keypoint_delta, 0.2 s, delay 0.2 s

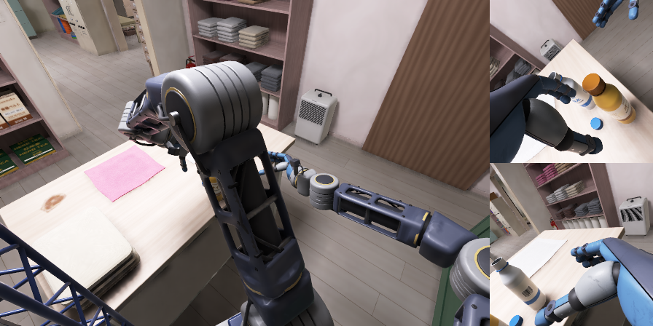R 69 520 548, -90 30 32, 36 8 93, 81, tips 13 -10 103, 18 89 104, 3 90 105, -11 90 102. L -155 489 525, 11 99 -8, -58 0 -81, 64, tips 13 -1 105, 20 -78 106, 5 -77 105, -9 -34 55. Camera 1397, 0 69 73, 100 0 0

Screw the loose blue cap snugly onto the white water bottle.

R421555540493458516500445514 L495568538527498488501498513t500500500i500499500m500500500r500500500
